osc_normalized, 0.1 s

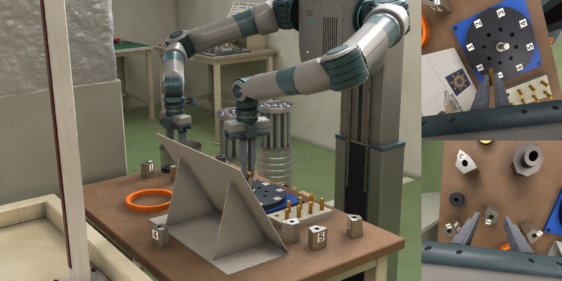R 559 -263 79, 0 0 -100, -9 100 0, 60. L 520 104 122, -1 -1 -100, -97 25 0, 11. Base. Camera 1532 1497 725, -51 -81 -28, -84 54 -3

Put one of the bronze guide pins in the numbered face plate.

[0.000, 0.000, 0.000, 0.000, 0.000, 0.000, 0.06, 0.007, -0.026, -0.001, 0.109, -0.035, -0.023, 0.88, 0.000, 0.000, 0.000]
